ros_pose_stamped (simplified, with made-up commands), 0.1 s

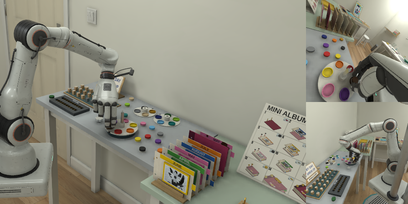R 441 174 855, 0 0 -100, -9 -100 0, 20, tips 22 45 177, 34 86 178, 9 87 178, -14 61 80, -31 59 73. Base. Camera 333 -1245 1595, 19 90 -40, 98 -17 8
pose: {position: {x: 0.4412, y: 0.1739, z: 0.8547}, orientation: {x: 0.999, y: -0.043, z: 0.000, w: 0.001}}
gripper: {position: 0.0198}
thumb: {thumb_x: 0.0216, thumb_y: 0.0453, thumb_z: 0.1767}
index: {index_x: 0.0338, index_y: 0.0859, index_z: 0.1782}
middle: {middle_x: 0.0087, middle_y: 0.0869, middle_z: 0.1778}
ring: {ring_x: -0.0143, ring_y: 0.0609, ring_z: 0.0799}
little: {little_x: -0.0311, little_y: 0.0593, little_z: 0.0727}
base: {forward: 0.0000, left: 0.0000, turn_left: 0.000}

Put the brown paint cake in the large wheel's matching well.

pose: {position: {x: 0.4408, y: 0.1751, z: 0.8530}, orientation: {x: 0.999, y: -0.044, z: 0.000, w: 0.000}}
gripper: {position: 0.0053}
thumb: {thumb_x: 0.0225, thumb_y: 0.0540, thumb_z: 0.1747}
index: {index_x: 0.0329, index_y: 0.0810, index_z: 0.1767}
middle: {middle_x: 0.0083, middle_y: 0.0831, middle_z: 0.1765}
ring: {ring_x: -0.0146, ring_y: 0.0611, ring_z: 0.0799}
little: {little_x: -0.0305, little_y: 0.0593, little_z: 0.0728}
